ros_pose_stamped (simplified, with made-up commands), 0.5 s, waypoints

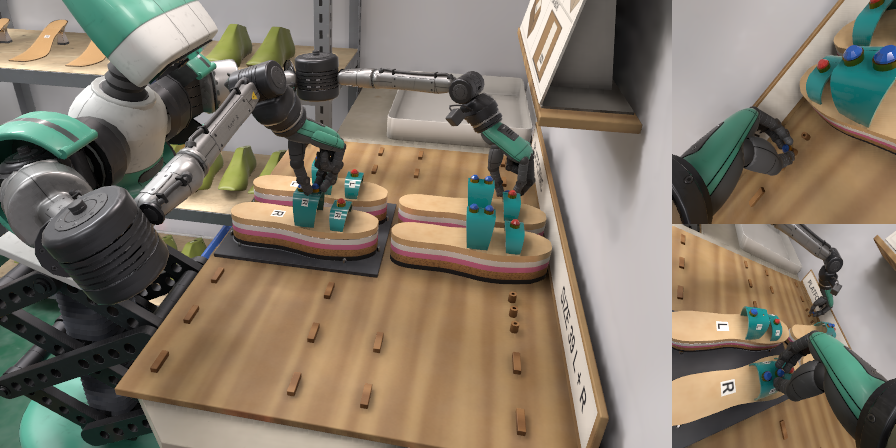R 448 -1 142, 1 0 -100, 64 77 0, 12, tips 14 32 125, 23 60 125, 6 60 125, -10 43 56, -22 41 51. L 782 235 46, 5 -1 -100, -94 34 -5, 8, tips 15 -35 124, 23 -58 125, 6 -59 125, -9 -40 58, -21 -39 53. Base. Camera 666 -846 581, -18 84 -51, 98 21 0
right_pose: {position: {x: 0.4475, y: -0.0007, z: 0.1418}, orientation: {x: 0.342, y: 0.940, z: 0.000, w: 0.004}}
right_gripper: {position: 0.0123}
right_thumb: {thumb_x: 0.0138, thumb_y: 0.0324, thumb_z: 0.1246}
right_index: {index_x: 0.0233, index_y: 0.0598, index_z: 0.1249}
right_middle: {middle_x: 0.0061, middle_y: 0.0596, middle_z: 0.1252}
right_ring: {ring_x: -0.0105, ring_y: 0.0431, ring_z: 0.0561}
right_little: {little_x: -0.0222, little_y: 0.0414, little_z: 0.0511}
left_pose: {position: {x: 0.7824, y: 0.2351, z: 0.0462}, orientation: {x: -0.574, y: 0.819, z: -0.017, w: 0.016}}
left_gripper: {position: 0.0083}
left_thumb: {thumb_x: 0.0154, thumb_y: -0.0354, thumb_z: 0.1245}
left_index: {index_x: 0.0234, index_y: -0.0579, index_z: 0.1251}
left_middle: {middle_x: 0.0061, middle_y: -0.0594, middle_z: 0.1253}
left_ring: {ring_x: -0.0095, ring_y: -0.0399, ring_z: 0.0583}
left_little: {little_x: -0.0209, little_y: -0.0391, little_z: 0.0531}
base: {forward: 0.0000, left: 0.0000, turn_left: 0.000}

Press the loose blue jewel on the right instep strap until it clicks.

right_pose: {position: {x: 0.4592, y: 0.0109, z: 0.1570}, orientation: {x: 0.342, y: 0.940, z: 0.001, w: 0.004}}
right_gripper: {position: 0.0193}
right_thumb: {thumb_x: 0.0147, thumb_y: 0.0297, thumb_z: 0.1246}
right_index: {index_x: 0.0233, index_y: 0.0626, index_z: 0.1250}
right_middle: {middle_x: 0.0061, middle_y: 0.0637, middle_z: 0.1253}
right_ring: {ring_x: -0.0099, ring_y: 0.0404, ring_z: 0.0618}
right_little: {little_x: -0.0214, little_y: 0.0399, little_z: 0.0556}
left_pose: {position: {x: 0.7826, y: 0.2351, z: 0.0489}, orientation: {x: -0.574, y: 0.819, z: -0.017, w: 0.015}}
left_gripper: {position: 0.0000}
left_thumb: {thumb_x: 0.0145, thumb_y: -0.0434, thumb_z: 0.1214}
left_index: {index_x: 0.0227, index_y: -0.0545, index_z: 0.1240}
left_middle: {middle_x: 0.0058, middle_y: -0.0557, middle_z: 0.1237}
left_ring: {ring_x: -0.0103, ring_y: -0.0411, ring_z: 0.0572}
left_little: {little_x: -0.0208, little_y: -0.0401, little_z: 0.0525}
